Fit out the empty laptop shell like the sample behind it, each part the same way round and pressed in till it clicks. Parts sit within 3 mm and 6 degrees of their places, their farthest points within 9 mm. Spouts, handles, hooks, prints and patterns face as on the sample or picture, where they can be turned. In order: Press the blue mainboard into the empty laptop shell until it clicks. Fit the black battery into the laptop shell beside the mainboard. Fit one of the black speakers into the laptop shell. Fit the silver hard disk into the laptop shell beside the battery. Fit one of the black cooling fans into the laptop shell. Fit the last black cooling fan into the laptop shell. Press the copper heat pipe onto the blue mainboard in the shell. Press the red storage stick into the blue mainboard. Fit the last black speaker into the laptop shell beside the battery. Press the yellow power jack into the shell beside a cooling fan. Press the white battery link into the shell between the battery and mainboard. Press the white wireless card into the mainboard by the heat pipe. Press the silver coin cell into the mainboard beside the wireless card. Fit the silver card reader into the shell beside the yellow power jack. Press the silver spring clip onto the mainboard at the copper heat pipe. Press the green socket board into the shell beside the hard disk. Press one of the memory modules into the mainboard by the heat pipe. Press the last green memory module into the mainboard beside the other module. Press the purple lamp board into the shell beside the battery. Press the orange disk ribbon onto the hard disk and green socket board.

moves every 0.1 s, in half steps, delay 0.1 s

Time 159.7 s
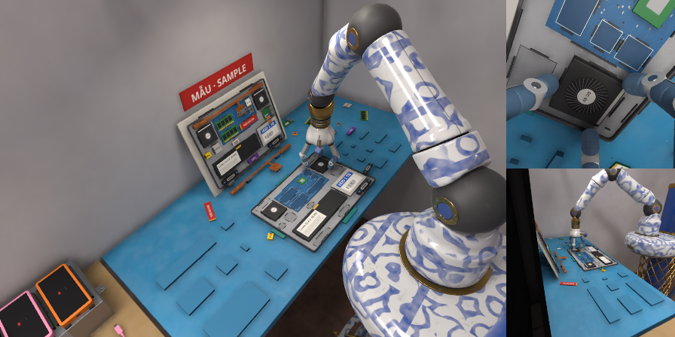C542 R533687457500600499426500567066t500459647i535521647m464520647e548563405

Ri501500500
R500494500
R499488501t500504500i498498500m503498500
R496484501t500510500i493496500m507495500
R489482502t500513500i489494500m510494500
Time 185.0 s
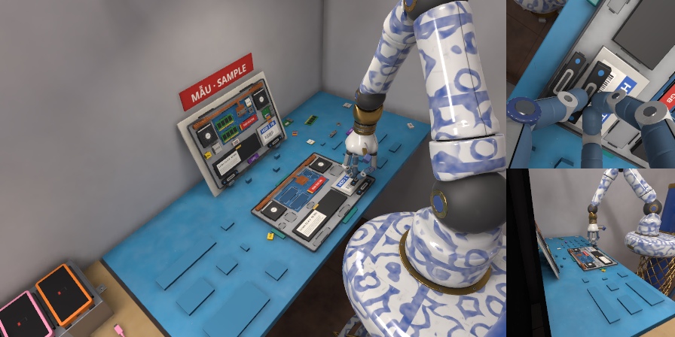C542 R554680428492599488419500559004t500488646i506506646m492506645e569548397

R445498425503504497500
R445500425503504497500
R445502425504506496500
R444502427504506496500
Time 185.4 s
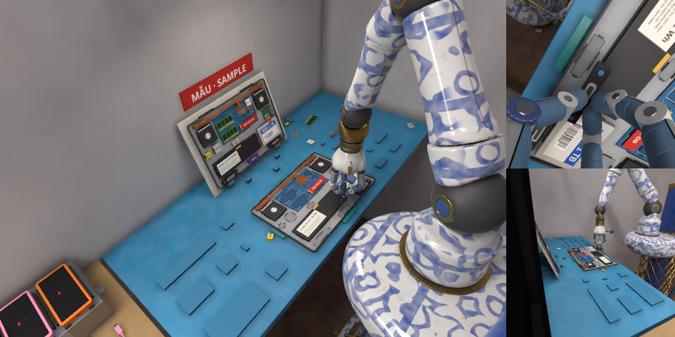C542 R543680412495600492422501562004t500488646i506506646m492506645e560542389

R444504427504506496500
R447508427504506496500
R447510427503506497500
R453512437503506497500
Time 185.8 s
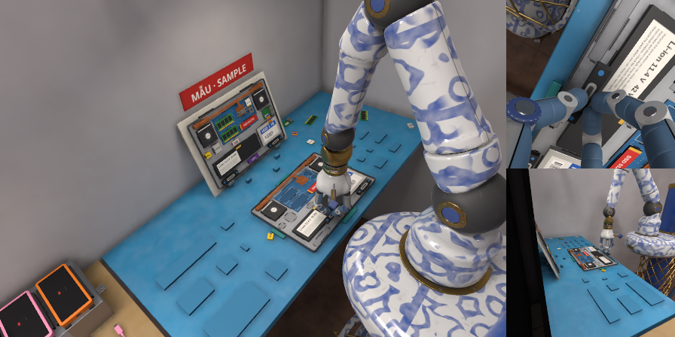C542 R531681396498600496425501566004t500488646i506506646m492506645e548540380

R464516452504504496500
R475514466503504497500
R485510478
R493504490
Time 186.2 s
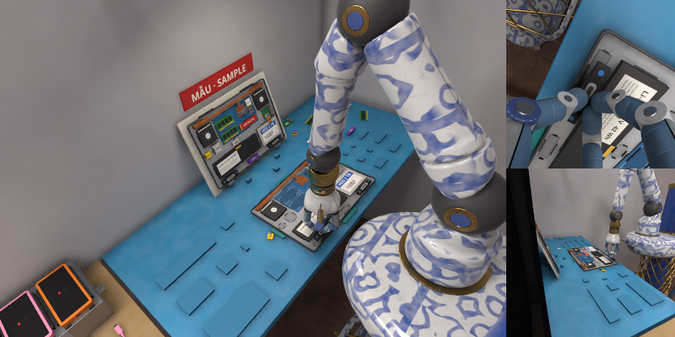C542 R524684386501600499427501568004t500488646i506506646m492506645e537542372

R497500497500500500500
hold
hold
R501506501500498500500
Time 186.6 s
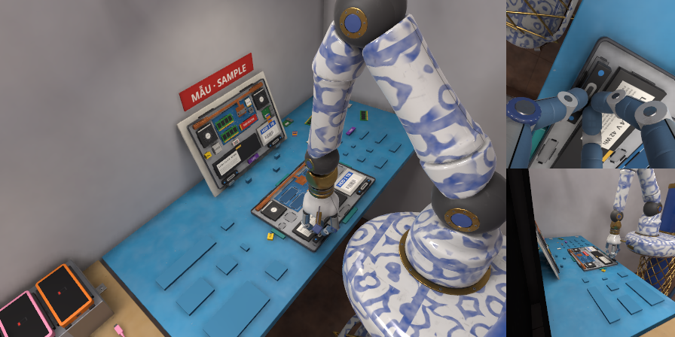C542 R523684385501600499427501568004t500488646i506506646m492506645e535542372

R500512500501496501500
R500512500
R500510500
R500510500
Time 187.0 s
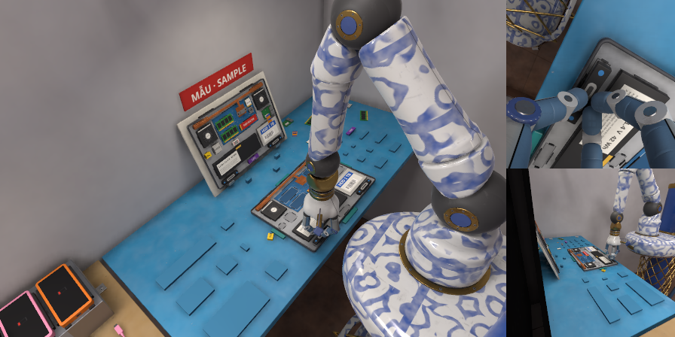C542 R523687385500600500426500567004t500488646i506506646m492506645e534544374

R500510500
R500512500
R500518500
R499524501
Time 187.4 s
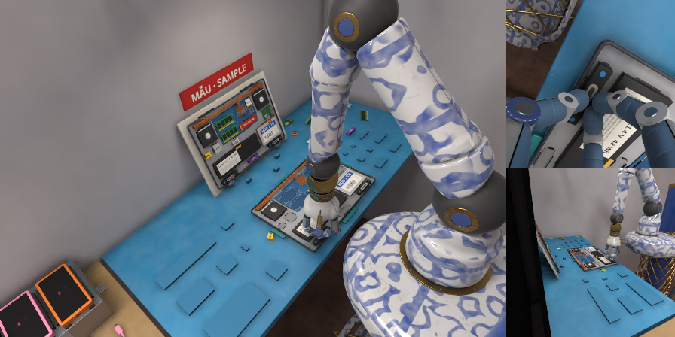C542 R524688385500600499426501567004t500490645i506508646m492508646e534545375

R497526503
R497526503
hold
R497518503
R497510503i498495498
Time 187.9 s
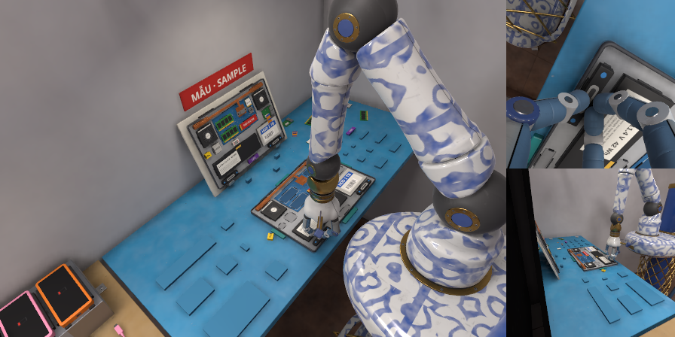C542 R524688385500600500426500567005t500490644i506508645m492508645e533545375

R497500503t500500501i501497499m499497499
R497492503t500495501i506500500m495500500
R499492501t500493501i510502501m492502501
Rt500493501
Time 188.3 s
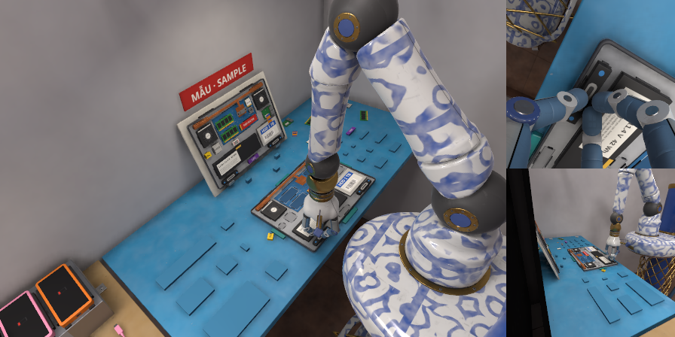C542 R523687385500600500426500567006t500488646i507506645m491506645e534545374

hold
hold
R500494500
R500488500t500502500i498499500m501499500
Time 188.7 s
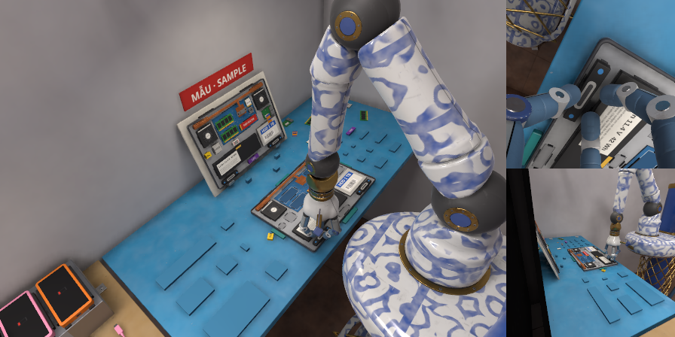C542 R523687385500600500426500567021t500481647i516509646m484509646e534544374

R494484500500506500500t500506497i493496497m507496497
R489484499500514500500t500502500i498499500m501499500
R480488502500524500500t500506497i493496496m507496496
R473494503500530500500t500499501i502502501m498501501
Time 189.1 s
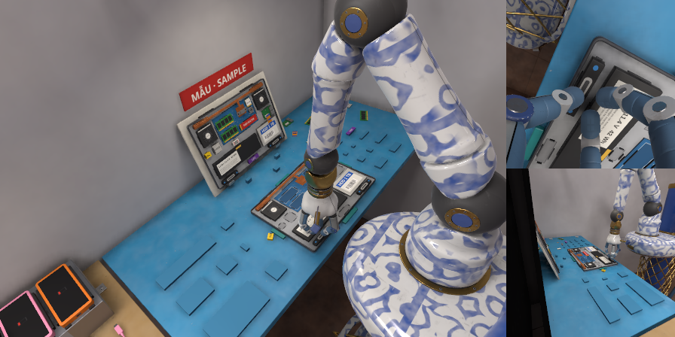C542 R522684385500600500429500571013t500485645i512507645m488507645e535542371

R463496501500534500500
R456496502500534500500
R455496504500534500500
R455498504500534500500i501500501m499501501
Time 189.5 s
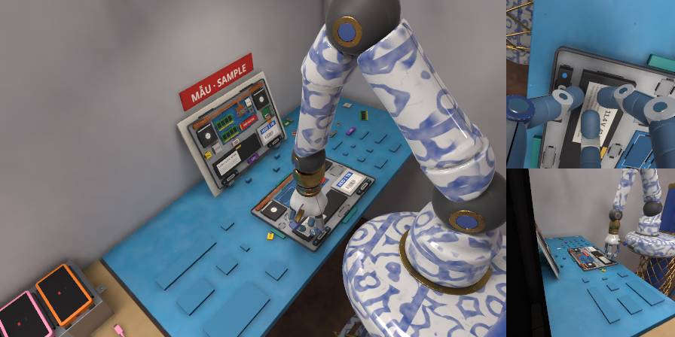C542 R514683386500600500449500586015t500484646i513508646m487508646e531543366

R455500504500536500500
R453500502500536500500
R453500502501534501500
R455500504501534501500e469518472
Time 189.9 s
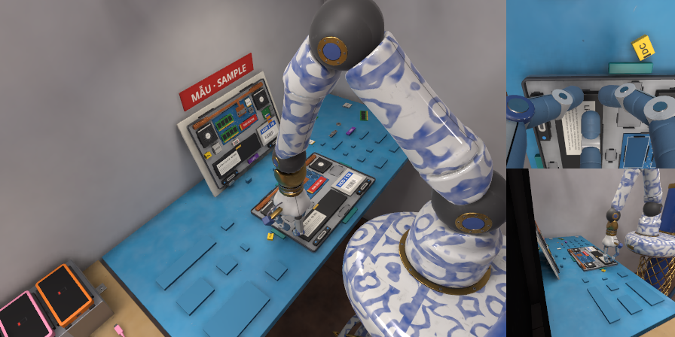C542 R504682387501600499474501596017t500484646i514508647m486508647e524545360

R455502504500534500500e467520473
R455504504500534500500
R462504503500534500500
R469502501501532501500
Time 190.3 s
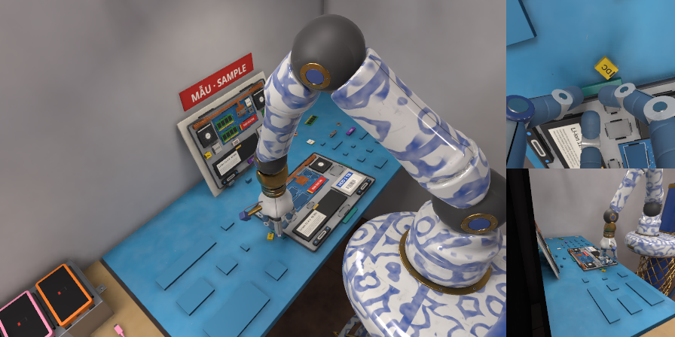C542 R494683387501600500499500600017t500484646i514508647m486508647e518549355

R477502502501524501500
R487504501500516500500
R496502501500508500500
hold
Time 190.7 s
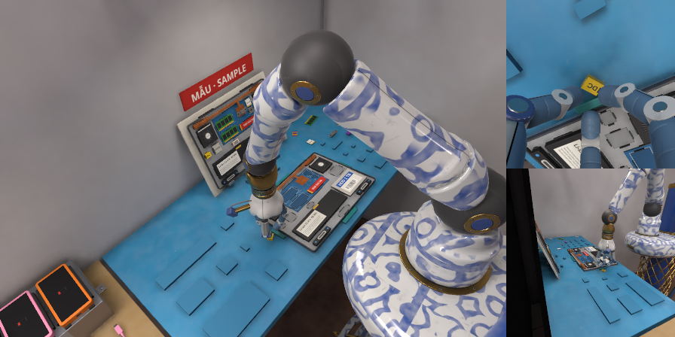C542 R489684388501600500518500598017t500484646i514508647m486508647e514552352

hold
hold
R500508500
R500516500
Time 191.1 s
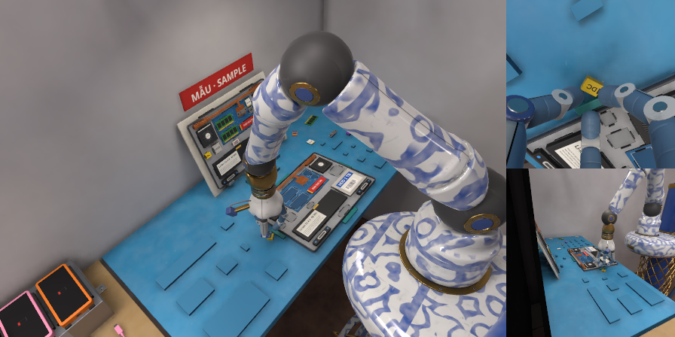C542 R489684388501600500520500598017t500484646i514508647m486508647e514552352

R500522500
R500522500500498500500
R500516500
R500512500
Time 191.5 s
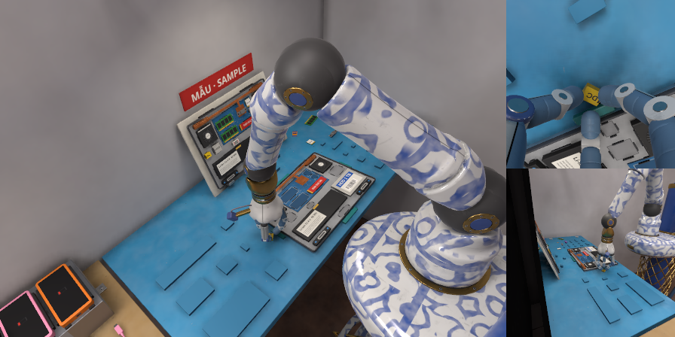C542 R489689388501600500519500598017t500484646i514508647m486508647e512555354

R500508500
R500506500
hold
hold
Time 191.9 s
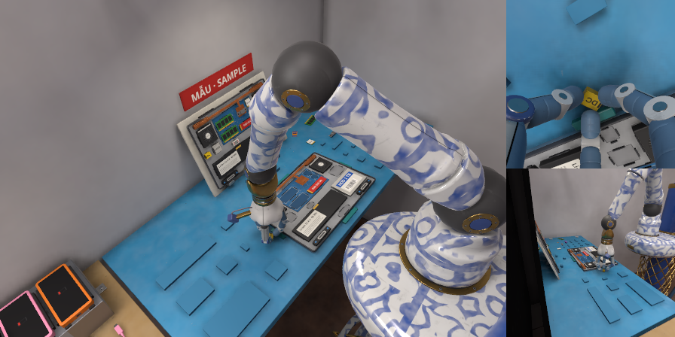C542 R489690388501600500519500598016t500484646i514508647m487508646e511556355

Rt500502501i497498500m501499501
Rt500504501i495497500m503498501
Rt500505500m504498500
Ri499500500m500501500
Rt500504498i495497497m505498497
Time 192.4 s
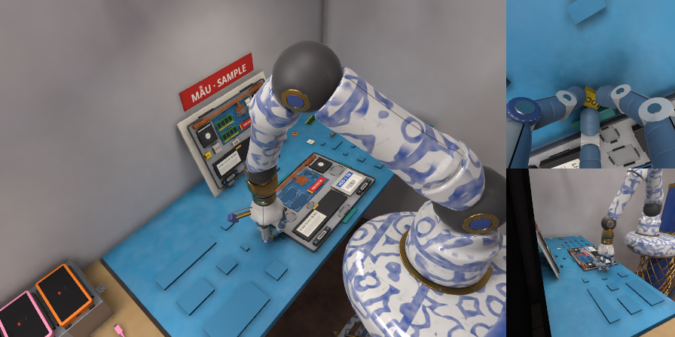C542 R489690388501600500519500598010t500487647i512507648m488506647e511556355

Rt500504497i493496495m507497496
Rt500504498i492496496m508496497
Ri493497497m507497497
hold
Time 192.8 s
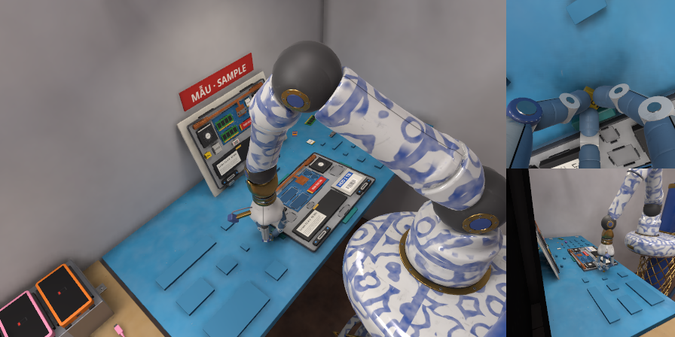C542 R489690388501600500519500598007t500491645i512505646m488505646e511556355

hold
R500496500
R500488500
R500480500
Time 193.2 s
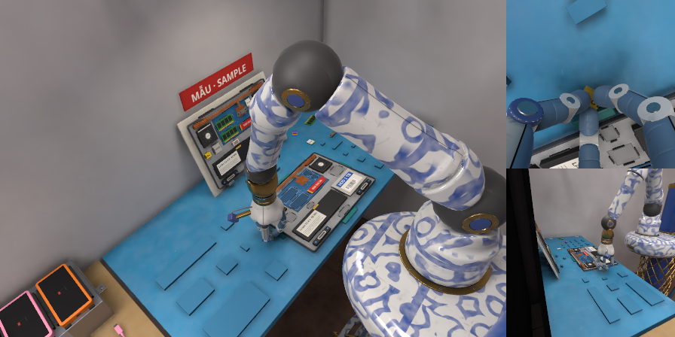C542 R489689388501600500519500598006t500491645i512504647m488505647e512556355

R501474499
R501470501500494500500
R501470501500484500500
R501482501500474500500
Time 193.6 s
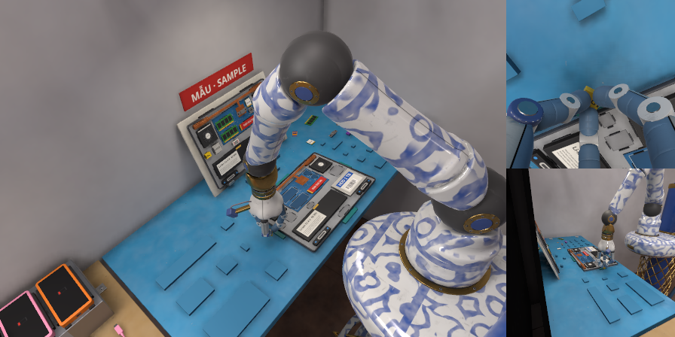C542 R489684388501600500515500599006t500491645i512504647m488505647e514553353

R503492503500466500500
R504498504500462500500
R505498506500462500500
R506500503500462500500
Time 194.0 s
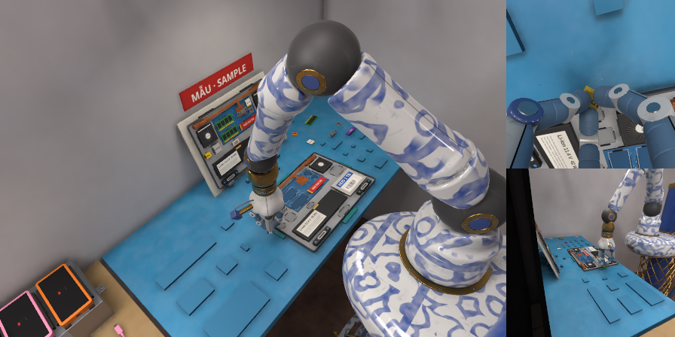C542 R490682388500600500489500599006t500491645i512504647m488505647e517550355

R506500503500462500500
R504498504500462500500
R504498504500462500500
R505500506500462500500
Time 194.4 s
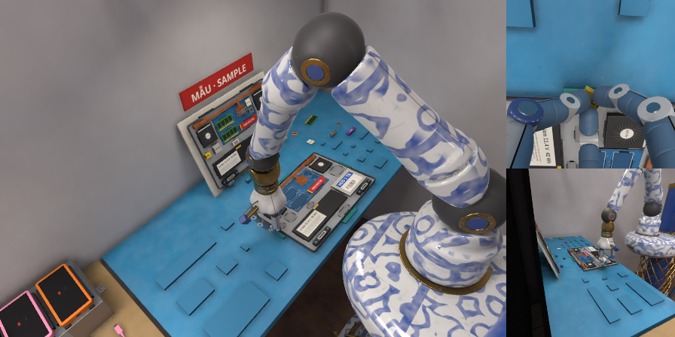C542 R491682389500600500461500592006t500491645i512504647m488505647e519549358

R504500504500462500500
R504498504500462500500
R504498504500462500500
R505500506500462500500
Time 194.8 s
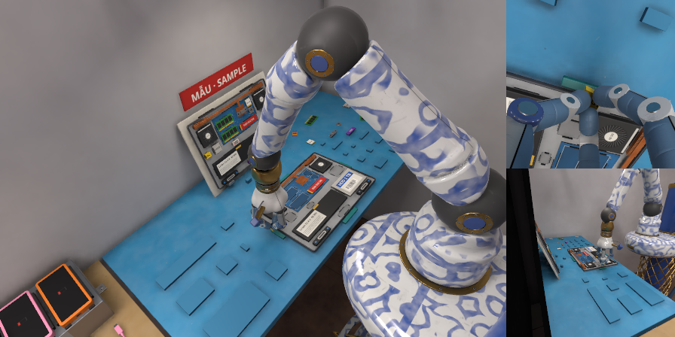C542 R492682390500600500436500577006t500491645i512504647m488505647e521548361

R505500506500462500500
R506500503500462500500
R506500503501464499500
R504500504500462500500
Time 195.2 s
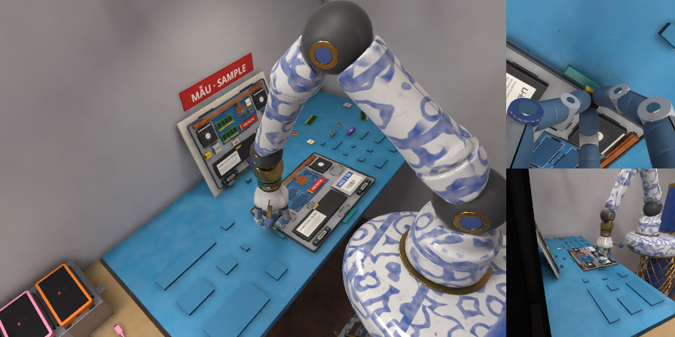C542 R493682391500600500417500555006t500491645i512504647m488505647e523548365

R504500504500462500500
R507500505500462500500
R506498503500462500500
R504498504500462500500
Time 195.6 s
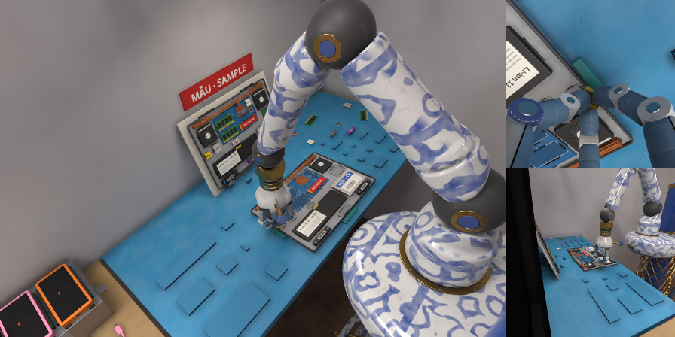C542 R494682392500600500404500529006t500491645i512504647m488505647e525548368

R504500504500462500500
R505500506500462500500
R505500506500464500500
R504500504500464500500
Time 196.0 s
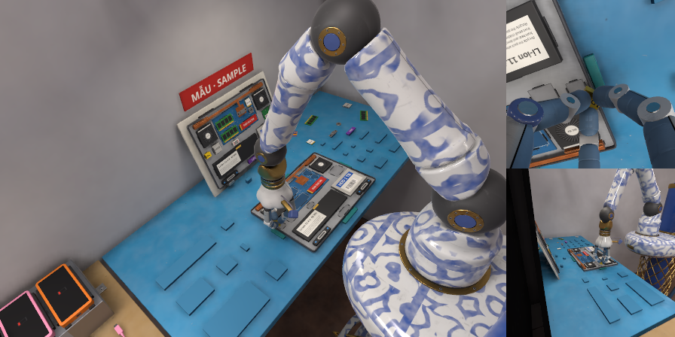C542 R495682393500600500400500500006t500491645i512504647m488505647e527547371

R504500504500462500500
R504500504500462500500
R506500503500462500500
R506500503500462500500
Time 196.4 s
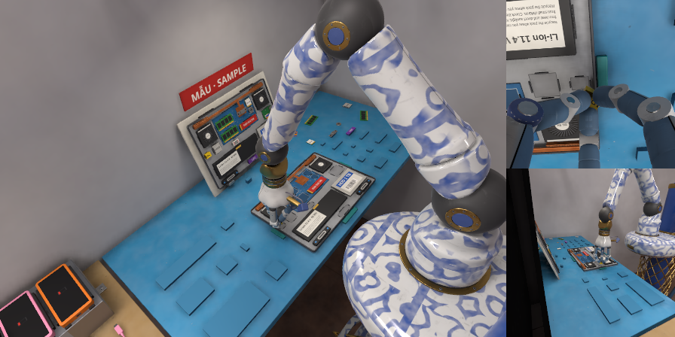C542 R496682394499600500404499472006t500491645i512504647m488505647e529547374

R504500504500462500500
R505500506500462500500e504502507
R505502506500462500500e504502507
R504506504500462500500e504506513
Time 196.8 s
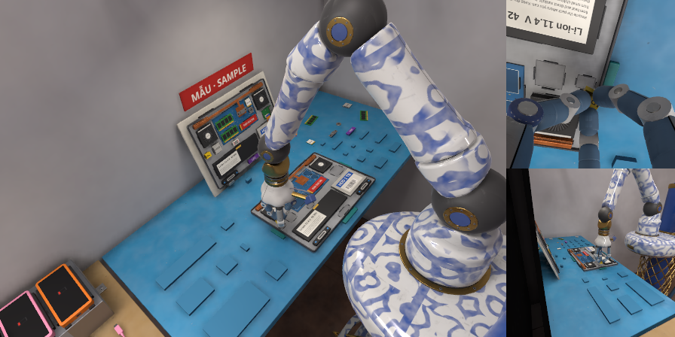C542 R497682395499600500416499445006t500491645i512504647m488505647e531547376

R503512503500464500500
R501512501500472500500
R501510501501482499500
hold
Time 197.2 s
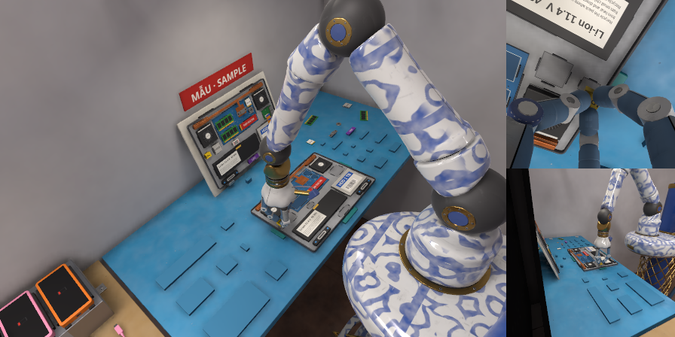C542 R497684396500600499432499427006t500491645i512504647m488505647e531549379

R501502499500498500500
R501500499
hold
hold
R500506500
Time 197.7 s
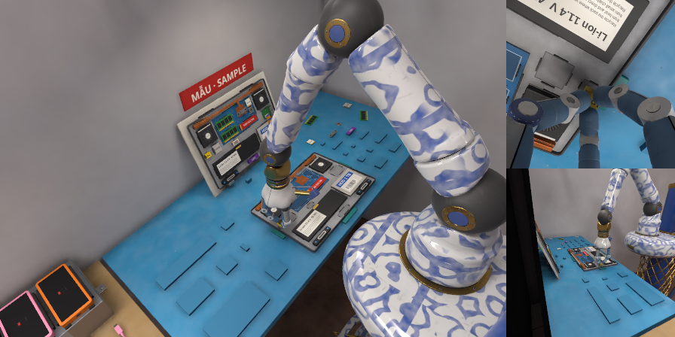C542 R498685396500600500433500426006t500491645i512504647m488505647e531549379

R501512501500502500500
R501512501
R501508501
R500506500
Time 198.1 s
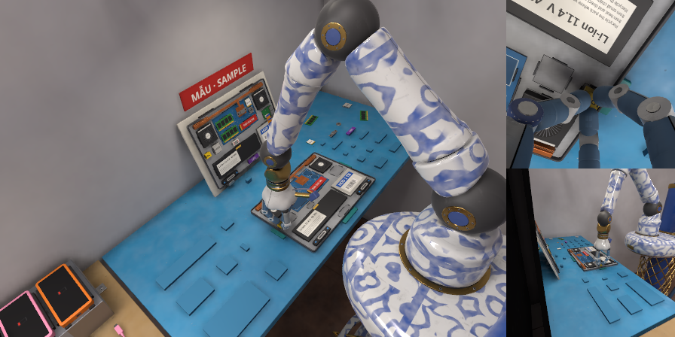C542 R498687396500600500433500426006t500491645i512504647m488505647e530551380

R500504500
R500502500t500499500i495500498m505500498
Rt500496500i499502499m501502499
Rt500493501i502503500m498503500
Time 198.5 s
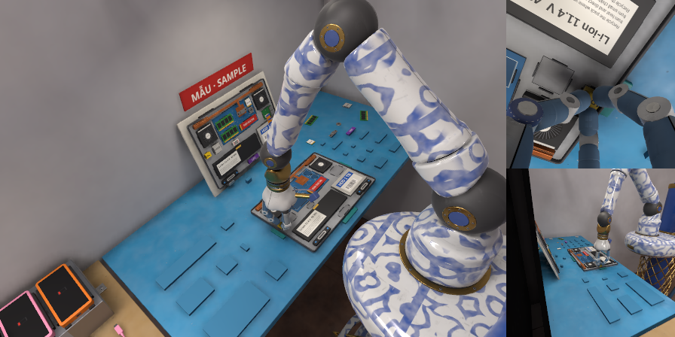C542 R498688396500600500433500426007t500491645i511504646m488505646e529551380

Ri503504500m498504500
Rt500496501
hold
hold
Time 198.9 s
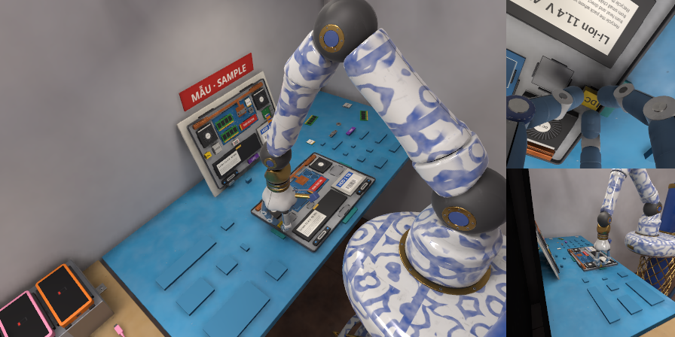C542 R498688396500600500433500426016t500484646i514508646m486508646e529551380

R500496500
R499492499
R499490496i499500500
R499492496
hold
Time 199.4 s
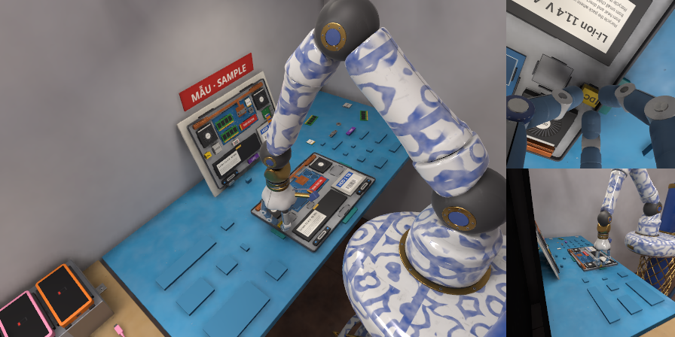C542 R498686395500600500433500426017t500484646i514508646m486508646e530550380

Rm500499500
hold
Rt500503500i498499500m502499500
Rt500505500i496498500m504498500
Ri496497500m504498500
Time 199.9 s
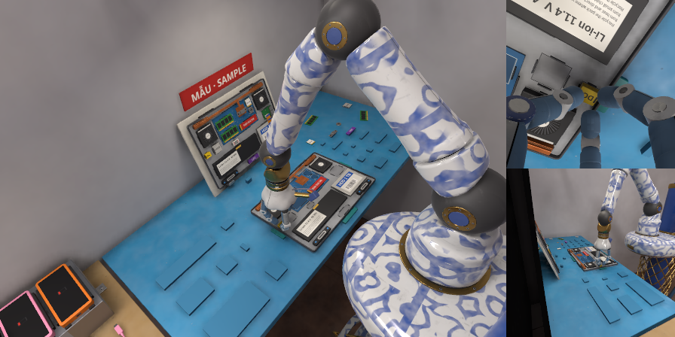C542 R497686395500600500433500426014t500485647i513508646m487508646e530550380

R497502500t500505500i496497500m504498500
Rt500505500i496497500m504497500
R500502500t500505500i496498500m504497500
Rt500505500i496498500m504497500
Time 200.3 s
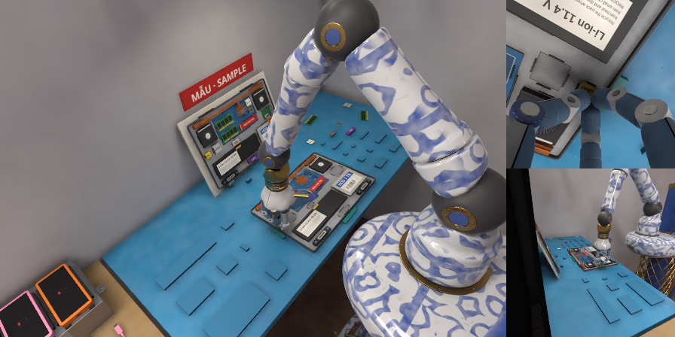C542 R497686395500600500433500426002t500492647i508505647m491505647e530550380

R503504500t500502500
R501508501t500505498i494496497m506497497
R501514501t500508496i490494494m510494494
R500520500t500516490i480488486m520489486
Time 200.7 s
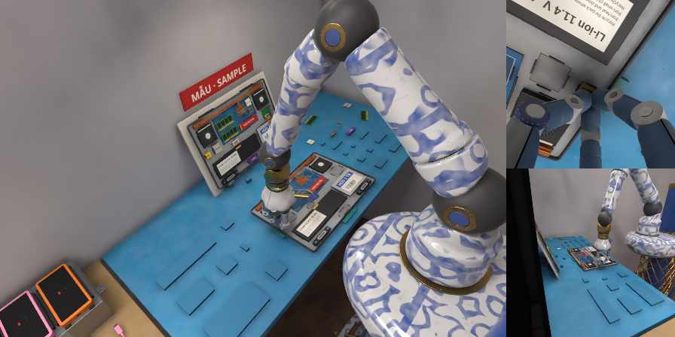C542 R497687395500600500433500426000t500493647i507504647m493504647e529551380

R500526500t500522486i473484478m527484478
R499528499
R499528499499500499500
R499526499
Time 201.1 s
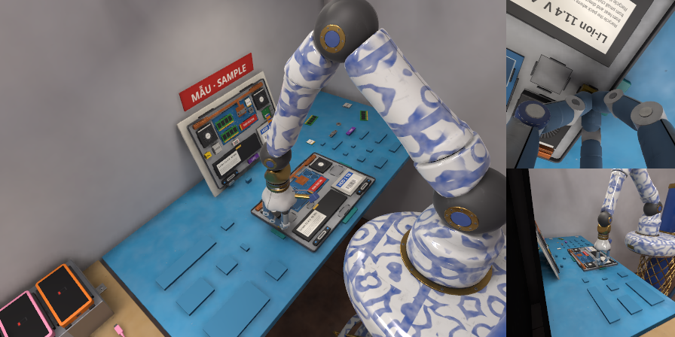C542 R497687396500600500433500426000t500495646i505504646m495504646e529551380

R499520499
R499510499t500520487i475485480m525485480
R500502497t500513491i482489486m518489486
R500494497t500500498i497497496m503497496
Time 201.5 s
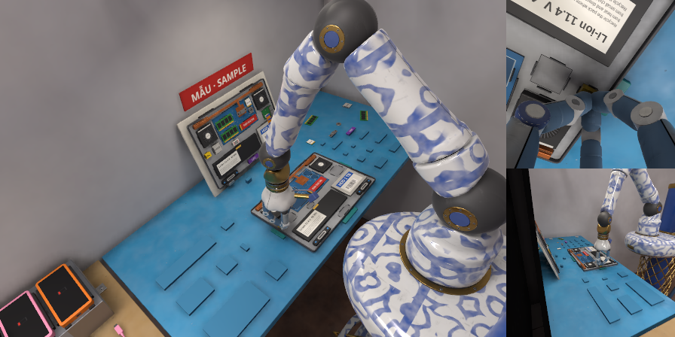C542 R497687395500600500433500426000t500495646i505504646m495504646e529551380

R500488500t500490500i508504500m493504500
R500486500t500490501i509505501m492505501
R500492500
hold
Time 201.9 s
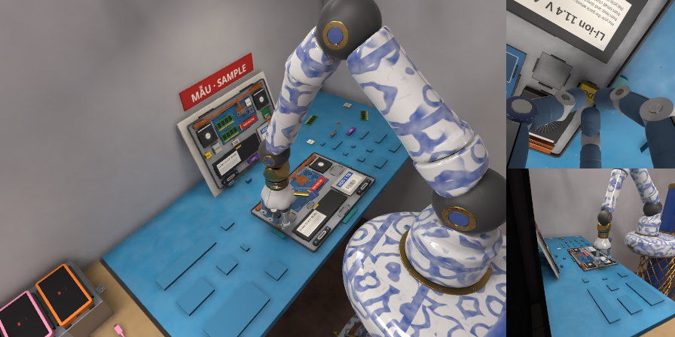C542 R497685395500600500433500426012t500485646i512507646m489507646e530550379

hold
hold
R500498500
R500494500
R500490500
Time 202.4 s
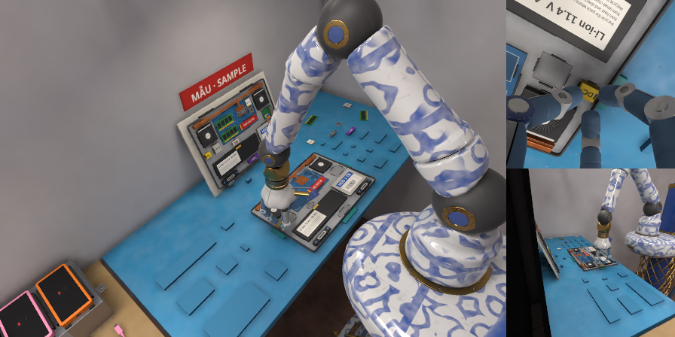C542 R497685395500600499433500426017t500484647i515508647m486508647e531550379

R500488500t500498500i501501500m498501500
R500486500
R500488500i501501500
R500494500
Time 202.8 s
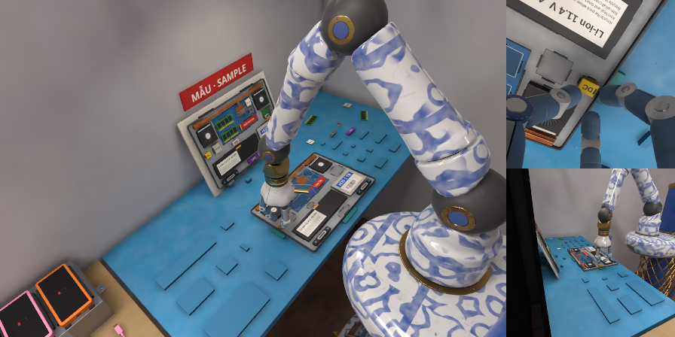C542 R497682395500600499433500426019t500482647i515509647m485509647e532548378

hold
hold
B500498500
B501491500
B502481500
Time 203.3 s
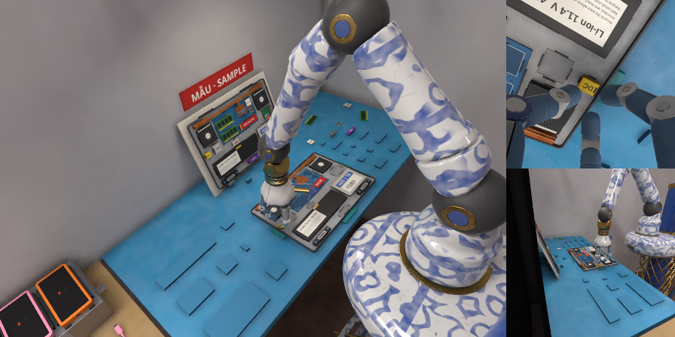C542 R498682396500600500433500426020t500482647i516509647m484509647e533548378

B504470500
B505461500
B505454500
B505449500
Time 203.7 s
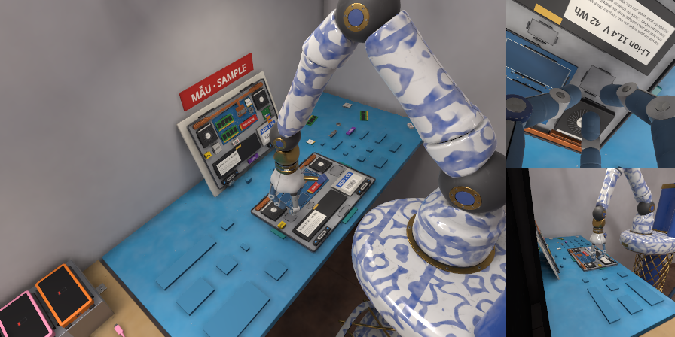C542 R506682407500600500433500426020t500482647i516509647m484509647e540548388

B506444500
B507440500
B508438501
B507439501
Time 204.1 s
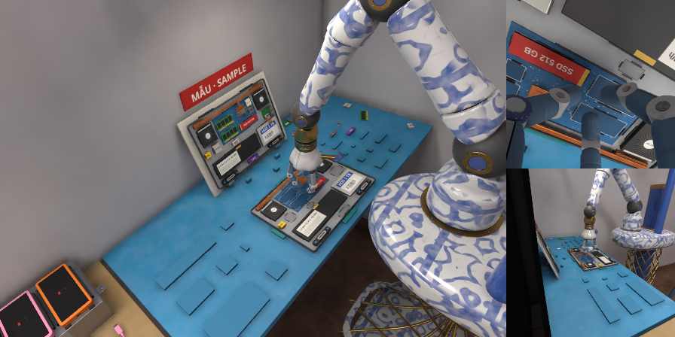C542 R521682428500600499433500426020t500482647i516509647m484509647e554548408

B507441500
B506445500
B506450500
B505457500
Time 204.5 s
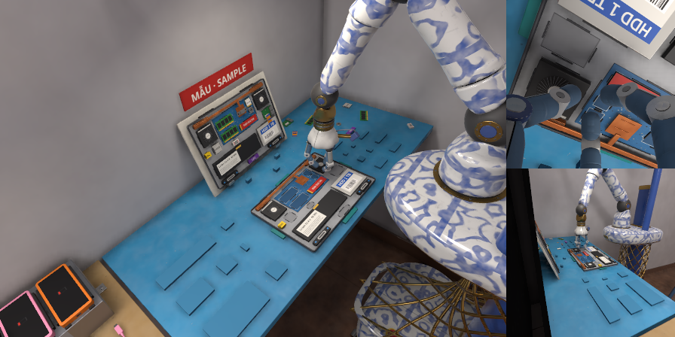C542 R535682449500600499433500426020t500482647i516509647m484509647e569548429

B504465500
B503474500
B502484500
B501493500
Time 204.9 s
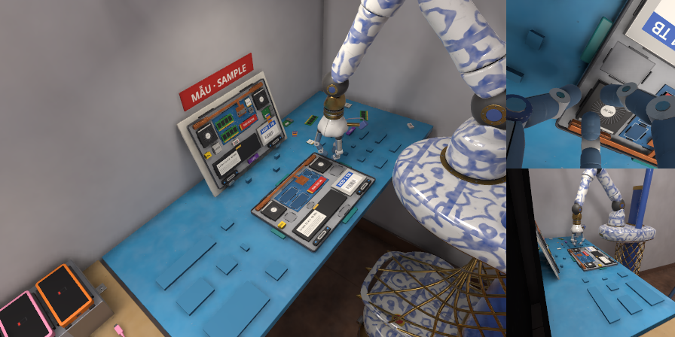C542 R544682460500600499433500426020t500482647i516509647m484509647e578548442

hold
hold
hold
hold
R511500506500504500500t500498500i502501500m498501500
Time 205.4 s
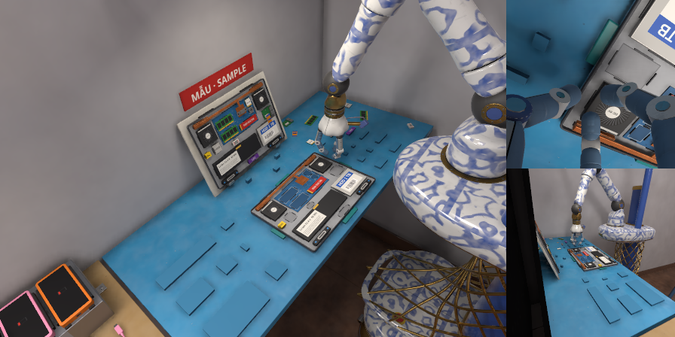C542 R544682461500600499433500426020t500482647i516509647m484509647e579548444

R522500512500508500500
R540500523500514500500t500499500
R557500529500520500500
R573498539500522500500
